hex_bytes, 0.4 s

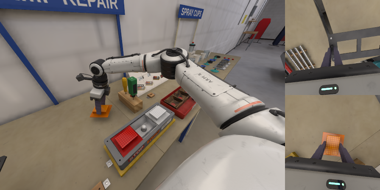R -246 405 401, -24 97 3, 2 -2 100, 55. L -635 270 -131, 0 100 0, 85 0 53, 11. Base. Camera 474, 0 61 80, 100 0 0

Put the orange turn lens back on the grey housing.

4CA6455078767DC5079E0800800800800800800FFF800800800
